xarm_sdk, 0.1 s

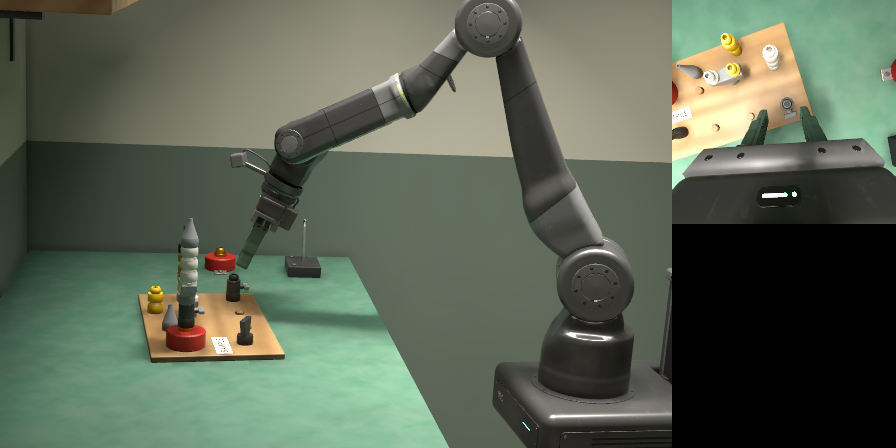R 589 -247 970, 41 -7 -91, -18 -98 0, 46. Camera 784 1613 1444, -18 -96 -21, -98 17 5
arm.set_servo_cartesian([588.8, -247.3, 969.9, -179.9, -24.4, -10.7])
arm.set_gripper_position(355)

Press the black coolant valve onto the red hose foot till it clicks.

arm.set_servo_cartesian([605.4, -254.6, 942.2, -180.0, -24.7, -9.4])
